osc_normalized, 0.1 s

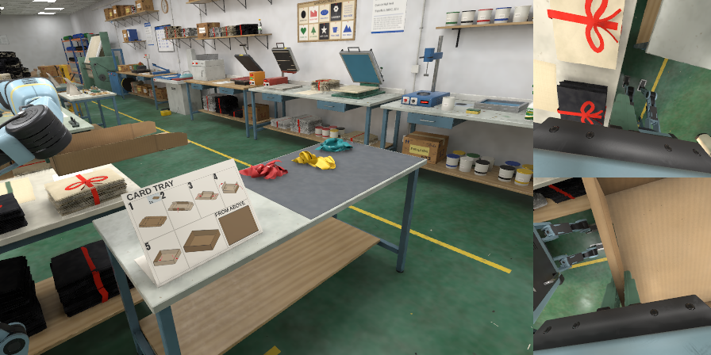R 367 -65 1162, 0 0 -100, 100 -1 0, 9. L 379 265 1143, -5 -1 -100, -1 -100 1, 0. Base. Camera 273 -1248 1474, 58 71 -40, 76 -65 -5

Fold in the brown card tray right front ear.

[0.000, 0.000, 0.000, 0.000, 0.000, 0.000, 1.00, 0.000, 0.000, 0.000, 0.000, 0.000, 0.000, 1.00, -0.008, -0.031, 0.008]
